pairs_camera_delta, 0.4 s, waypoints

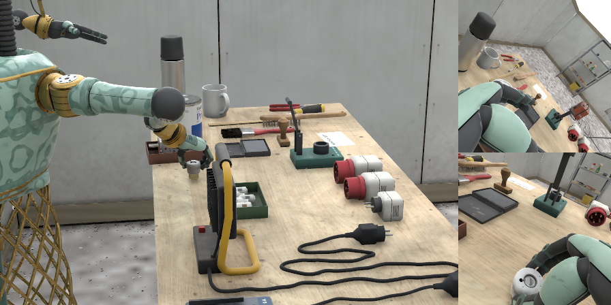R -90 30 1940, -6 71 70, 98 -8 17, 30, tips 13 17 104, 18 60 105, 3 60 105. L -366 -309 2013, 77 30 -56, -57 -4 -82, 81, tips 13 10 103, 18 -89 104, 3 -89 105. Camera 718, -2 -94 -33

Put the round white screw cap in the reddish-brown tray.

R: position x=-5 y=-50 z=+5 rotation rx=+0.1 ry=+0.0 rz=+0.0 grip=-15 thumb thumb_x=+1 thumb_y=+13 thumb_z=-3 index index_x=-1 index_y=-10 index_z=-3 middle middle_x=+0 middle_y=-6 middle_z=-2 | L: position x=+0 y=+0 z=-1 rotation rx=+0.0 ry=+0.0 rz=-0.1
